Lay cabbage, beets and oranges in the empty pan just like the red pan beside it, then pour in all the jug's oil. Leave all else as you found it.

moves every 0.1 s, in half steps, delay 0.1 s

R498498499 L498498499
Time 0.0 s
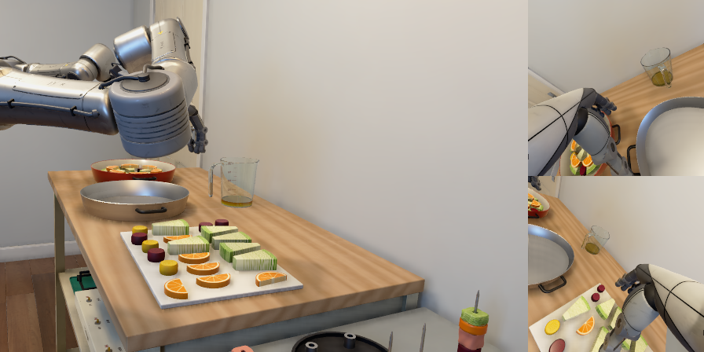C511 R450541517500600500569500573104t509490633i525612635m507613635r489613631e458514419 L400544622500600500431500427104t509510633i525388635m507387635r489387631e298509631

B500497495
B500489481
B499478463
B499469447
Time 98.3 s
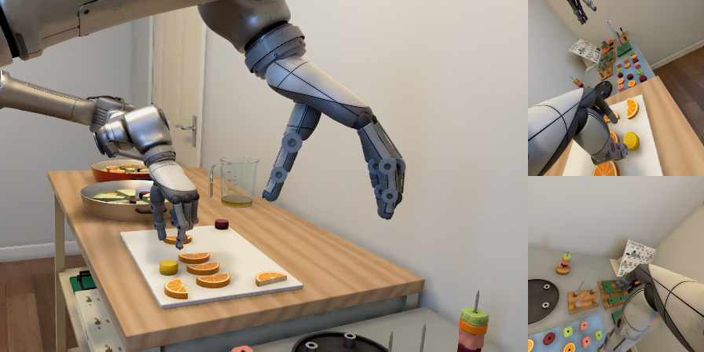C511 R517530375500600500596500473104t509490633i525612635m507613635r489613631e422502334 L458578471500600501428500569026t514478634i516420635m507453580r489456571e399531568

hold
L497520503498498501500
L497542505
L497554505
L497548503499500498500t500499500i500501500
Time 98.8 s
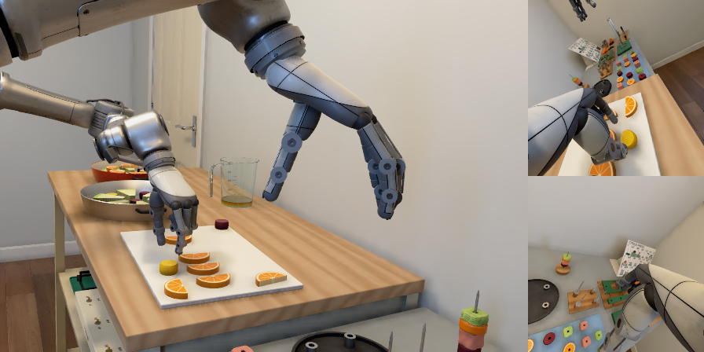C511 R517530375500600500596500473104t509490633i525612635m507613635r489613631e422502334 L458584472499600500427500568026t514478634i516420635m507453580r489456571e398536568

L496538501t500496500i500504500
L496526499
L498514499i500504500
Lt500497500i500504500
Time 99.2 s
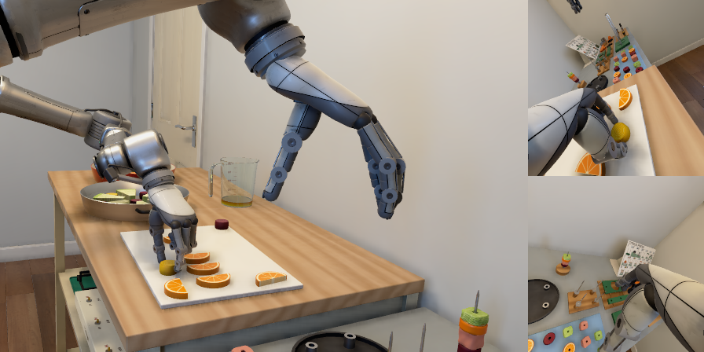C511 R517530375500600500596500473104t509490633i525612635m507613635r489613631e422502334 L458591472500600500427500568021t514475634i516422635m507453580r489456571e397540568

Li500504500
L496494501t500497500i500504500
L496482501t500499500i500501500
L497464503t500495499i501505499m500500499r500500499
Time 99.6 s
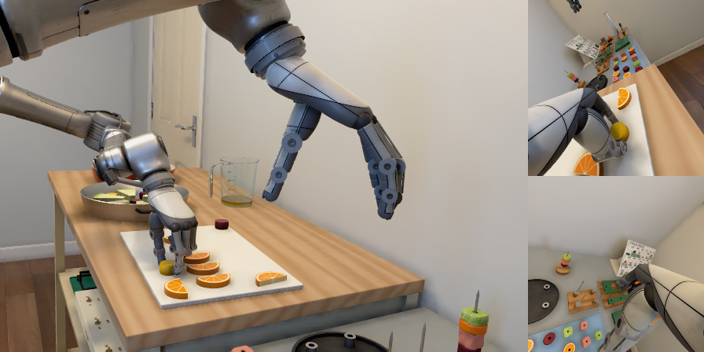C511 R517530375500600500596500473104t509490633i525612635m507613635r489613631e422502334 L458591472500600500427500568018t515473634i516425635m507453580r489456571e397540567

L496440509500492500500t500491498i501509498m500500496r500500497
L495422520500482500500t500490498i501511498
L488422547500476500500t501489498i501511498m500500497r500500497e492458533
L483436577500474500500t500489498m500500497r500500497e475462554
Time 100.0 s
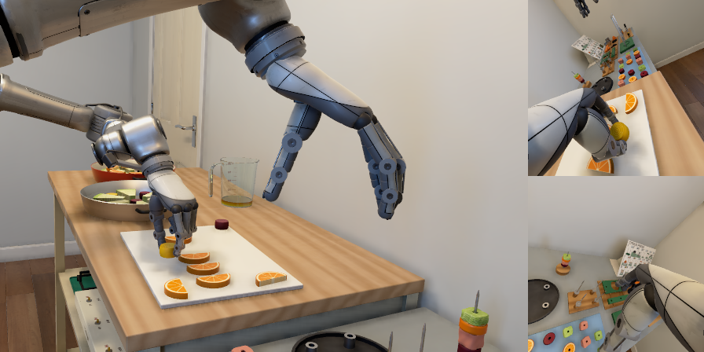C511 R517530375500600500596500473104t509490633i525612635m507613635r489613631e422502334 L457579474500600499422501562017t515473634i516427635m507453576r489456568e396533572

L479460599500474500500t501488497m500500497r500500497e458478567
L477480609501472502500t501489497i502511497m500500497r500500497e447490572
L476494614501472502500t501489497m500500497r500499497e440498570
L476498614501472502500t500489498m500500497r500499497e435500567
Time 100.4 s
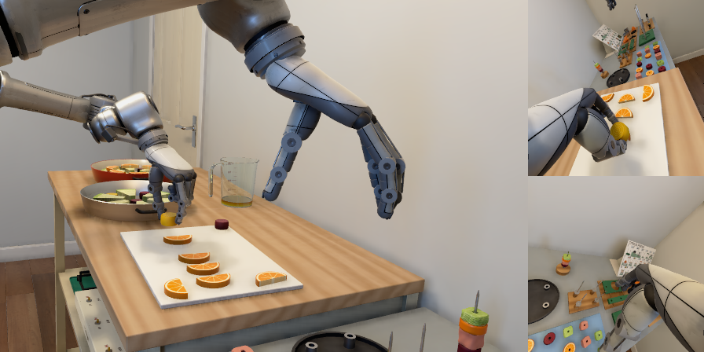C511 R517530375500600500596500473104t509490633i525612635m507613635r489613631e422502334 L453571494500600499411501546016t515472634i517427635m507453573r489456565e386530586

L476500614500472500500t501489498m500500497r500499497e431500562
L476500614502472499500t501489498m500499497e430496558
L476502614502472501500t501488498r500499498e429494554
L476502612501472502500t501488498m500499498e428492550
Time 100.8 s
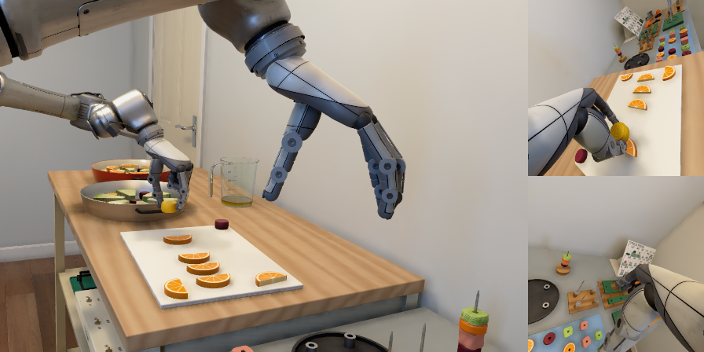C511 R517530375500600500596500473104t509490633i525612635m507613635r489613631e422502334 L449572518501600499404501527017t515472634i517427635m507452569r489455561e370530599

L478500611500474500500t501488497r499498499
L476500612500474500500
L476498614501472502500
L476500614502472501500
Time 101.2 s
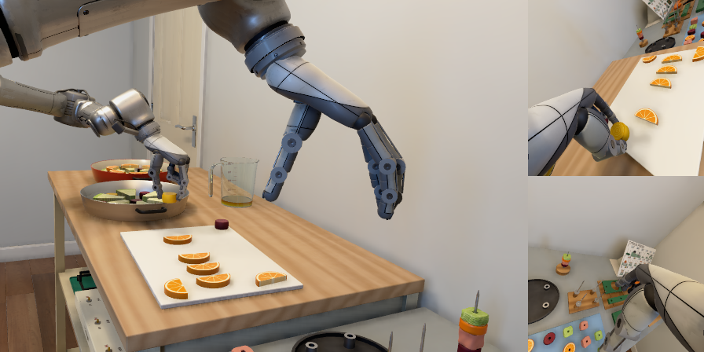C511 R517530375500600500596500473104t509490633i525612635m507613635r489613631e422502334 L445572540500600499400501509017t515472634i517427635m507452567r489453560e354528608

L476500612502472499500
L476498612502472499500e434482524
L476498614500472500500e437476521
L478500611500472500500e441476518
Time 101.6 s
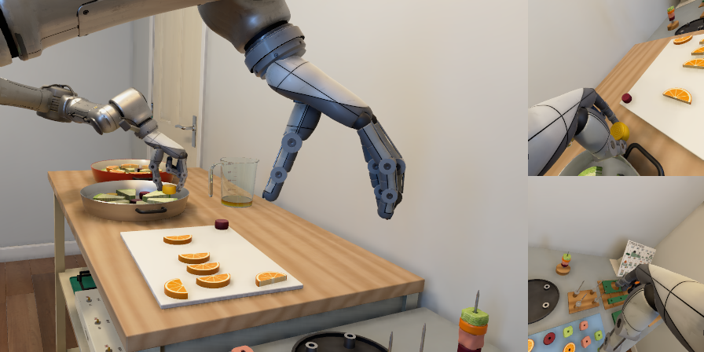C511 R517530375500600500596500473104t509490633i525612635m507613635r489613631e422502334 L441572561500600499400500491017t515472634i517427635m507452567r488453560e343526613

L476500612500472500500
L476498614502472499500
L476502614502472499500
L477508609500472500500
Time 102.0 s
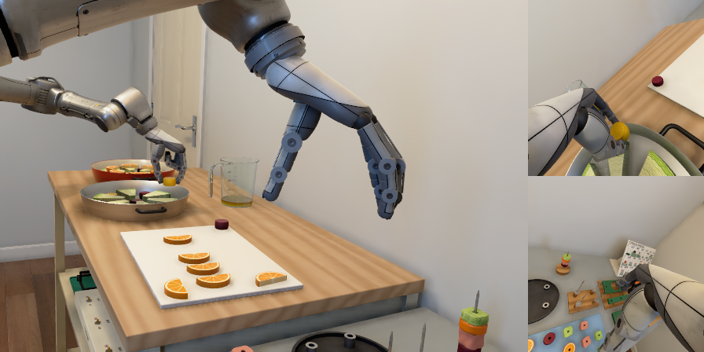C511 R517530375500600500596500473104t509490633i525612635m507613635r489613631e422502334 L436572584500600499404500472017t515472634i517427635m507452567r488453560e330521616

L480522596501476502500
L483530577502478499500
L488536549502484499500
L492534525502488499500
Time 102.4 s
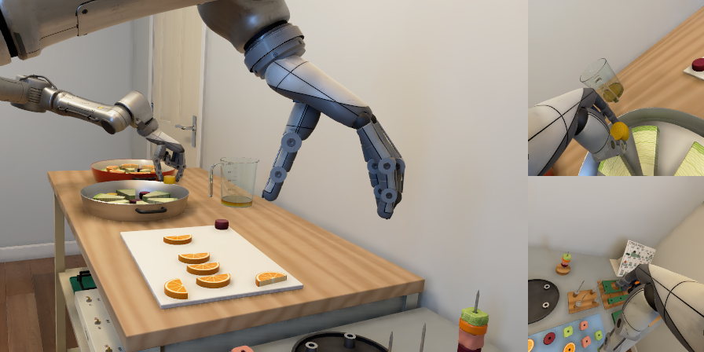C511 R517530375500600500596500473104t509490633i525612635m507613635r489613631e422502334 L432577605500600499411500454017t515472634i517427635m507452567r488453560e322522616

L496522507
hold
hold
hold
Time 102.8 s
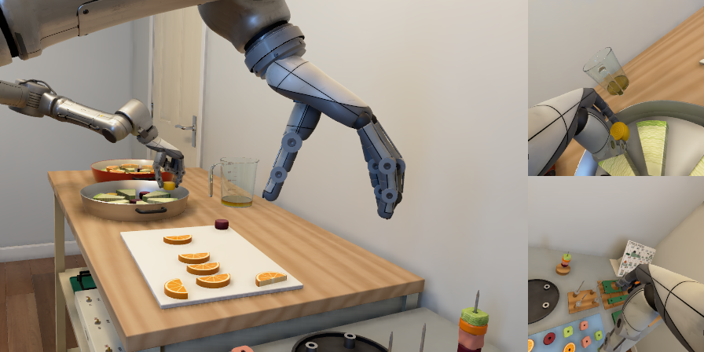C511 R517530375500600500596500473104t509490633i525612635m507613635r489613631e422502334 L432581607500600500413500450017t515472634i517427635m507452567r488453560e322524616

hold
hold
L500500500
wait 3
L498520501
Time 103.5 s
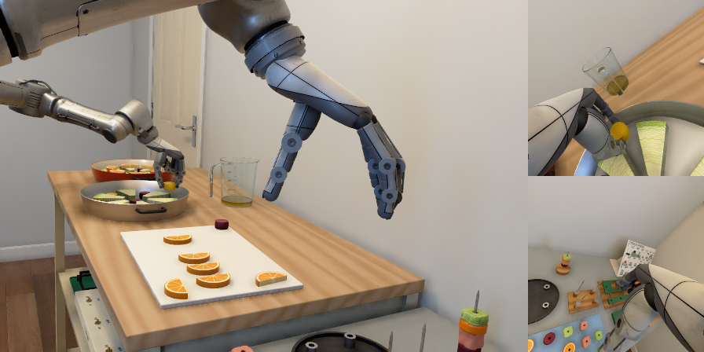C511 R517530375500600500596500473104t509490633i525612635m507613635r489613631e422502334 L432581607500600500413500450017t515472634i517427635m507452567r488453560e323524616

L498542501e507520496
L498550501
L498542501
L498530501
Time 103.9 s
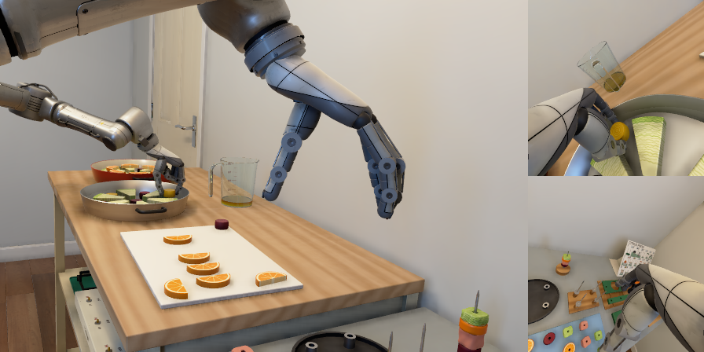C511 R517530375500600500596500473104t509490633i525612635m507613635r489613631e422502334 L432589607500600500413500451017t515472634i517427635m507452567r488453560e323528615

L498520499t502492498i500508498
L498508499t501497500i500503500
L498502501t500501500i500499500
hold
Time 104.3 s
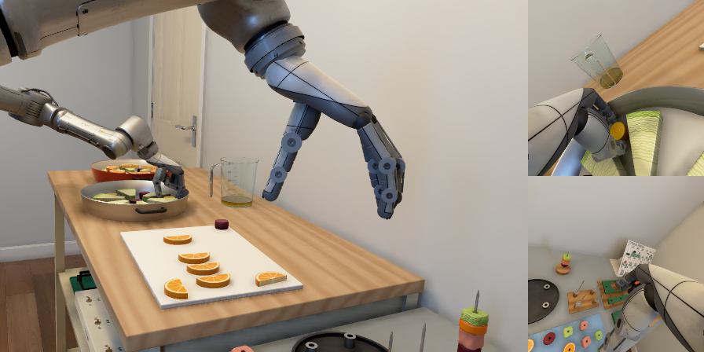C511 R517530375500600500596500473104t509490633i525612635m507613635r489613631e422502334 L433593606500600500413500451017t515472634i516426635m507452567r488453560e324530615

L496496501t500501500i501499500
L496482501
L498466501t499503500i500497500
L501442496500502500500t500502500i500498500
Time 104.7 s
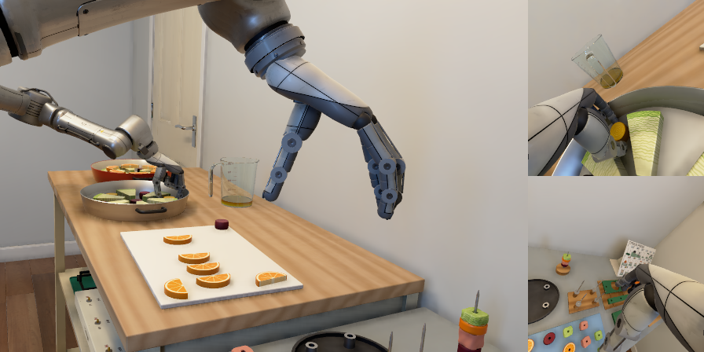C511 R517530375500600500596500473104t509490633i525612635m507613635r489613631e422502334 L432592607500600500413500450020t515474634i517425636m507452567r488453560e323530615

L506426490498506501500t500501500i500499500m500501505r500502504
L520422472498508501500t499503500i499498500m500502508r500501505
L537430451500508500500m500502508r500501506
L552448432500508500500i499497500m500500507r501501506e568492492
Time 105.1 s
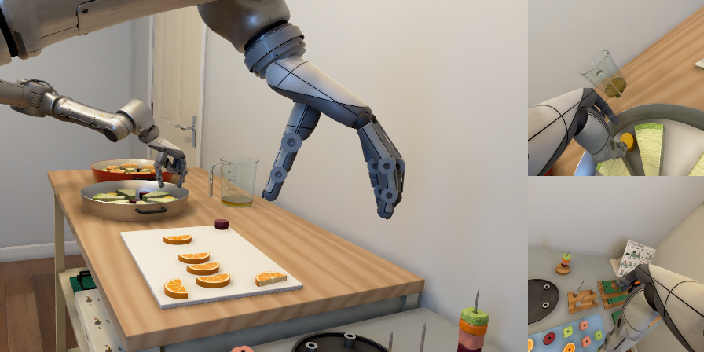C511 R517530375500600500596500473104t509490633i525612635m507613635r489613631e422502334 L435577603500600499411500454023t514477634i517422636m507453573r488454564e328522616

L561470424500508500500m500499505e581500487
L561488420500508500500i500499500r501502504
L563496417500508500500
L563496417499508498500r500501502
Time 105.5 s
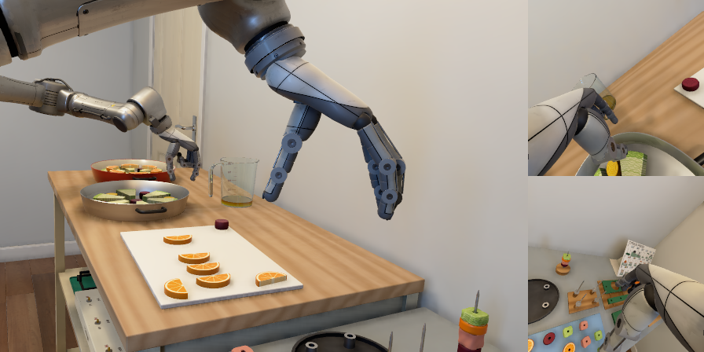C511 R517530375500600500596500473104t509490633i525612635m507613635r489613631e422502334 L448571587500600500409499459026t514479634i516420636m507453579r490456570e345524612

L563498419499508498500m500500501
L561498418500508500500e585510463
L561498418500508500500e584504459
L563500417499508498500
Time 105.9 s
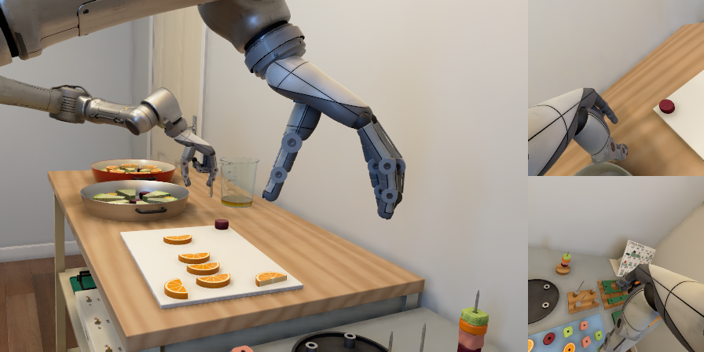C511 R517530375500600500596500473104t509490633i525612635m507613635r489613631e422502334 L462571570499600500407499464026t514479634i516420636m507453580r490457571e362526605

L561504420499508498500
L553512428499508498500
L544518441499506498500
L529526461499504498500
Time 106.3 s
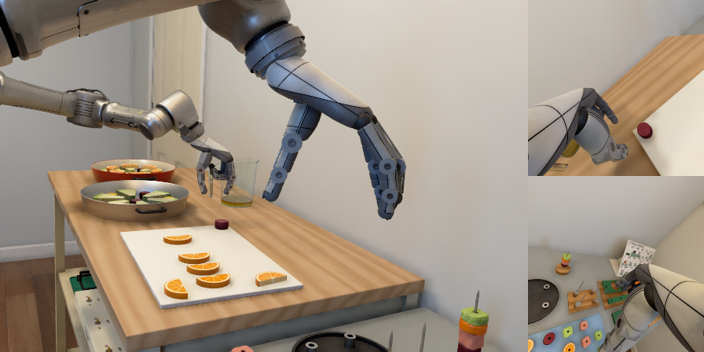C511 R517530375500600500596500473104t509490633i525612635m507613635r489613631e422502334 L473572556500600499405499469026t514479634i516420636m507453580r490457571e373528597

L515526477
L502516493
hold
L496498501500502500500
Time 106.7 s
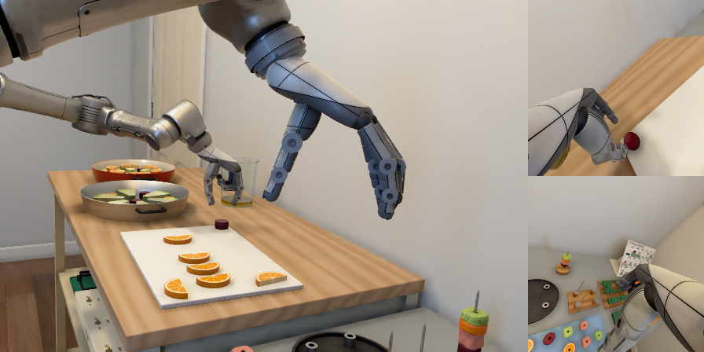C511 R517530375500600500596500473104t509490633i525612635m507613635r489613631e422502334 L478577550500600499404500471026t514479634i516420636m507453580r490457571e378532593

hold
L498498501
L498502501
L498522501501500498500
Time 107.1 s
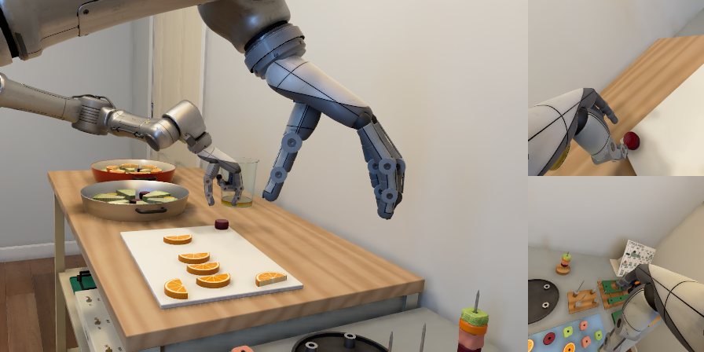C511 R517530375500600500596500473104t509490633i525612635m507613635r489613631e422502334 L478578550500600499404499472026t514479634i516420636m507453580r490457571e378532593

L496544501e498522494
L496554501
L496550501t500498500i500502500
L498538501t501495500i500505500
